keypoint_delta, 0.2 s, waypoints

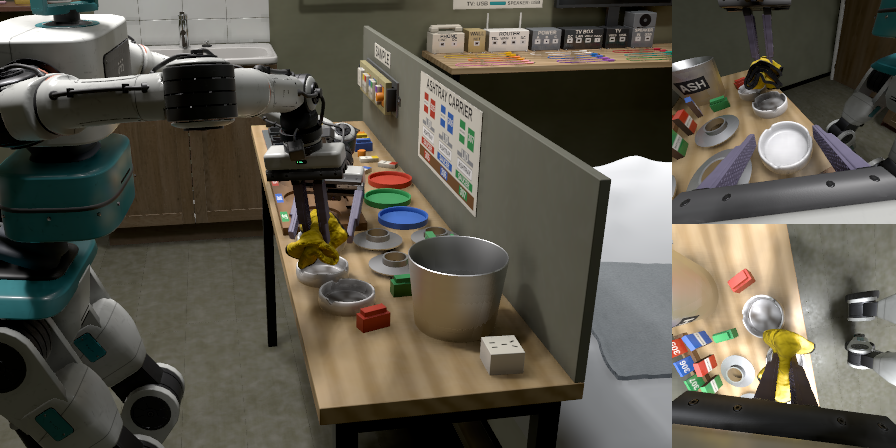R -34 513 1246, 12 99 8, -97 10 21, 17. L -31 575 1418, -16 50 -85, -98 0 19, 104. Base. Camera 606, 0 36 93, 100 0 0

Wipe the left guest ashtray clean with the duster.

R497500487492501498508499495 L500469491494500501505500498 B500500500
